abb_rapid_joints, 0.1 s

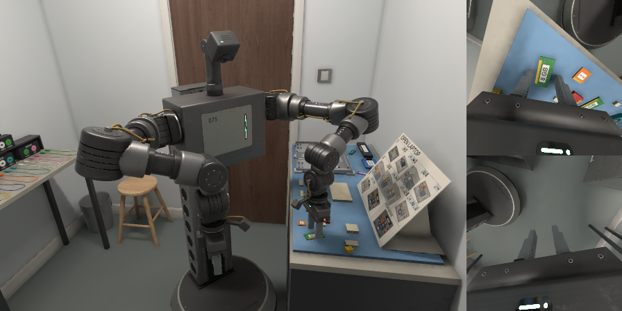R joints 108 37 -118 121 -68 4 102, 453 -259 904, 0 0 -100, 93 -36 0, 31. L joints 95 19 -113 112 -69 -3 69, 454 137 837, 0 0 -100, -92 39 0, 45. Torso joints 704. Base. Camera 1017 -547 1509, -77 49 -40, 55 83 -4
T_ROB_R: MoveAbsJ [107.8,37.1,-117.7,120.9,-68.4,3.5,102.5], vmax, fine, tool0;
T_ROB_R: g_MoveTo 31.2;
T_ROB_L: MoveAbsJ [95.0,18.6,-112.6,111.9,-68.8,-3.5,69.0], vmax, fine, tool0;
T_ROB_L: g_MoveTo 45.0;
Set_torso [703.6];
Set_base [0.0,0.0,0.0];

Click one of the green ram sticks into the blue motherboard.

T_ROB_L: MoveAbsJ [93.8,18.4,-113.1,111.1,-68.3,-4.7,68.4], vmax, fine, tool0;
